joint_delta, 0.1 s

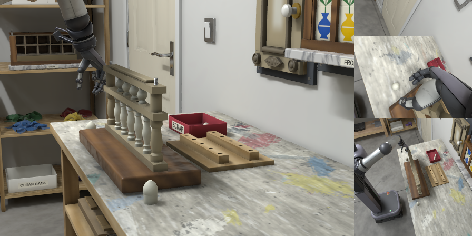R joints 116 1 59 87 -77 -54 61, 471 131 140, -29 -10 -95, 90 32 -31, 42, tips 13 12 104, 20 66 105, 6 66 105, -8 33 56. Torso joints 827. Base. Camera 162 -1399 364, 35 92 -20, 94 -35 0

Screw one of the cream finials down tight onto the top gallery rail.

R448477456487449553535499t500500500i500500500r500500500 T501 B500500500
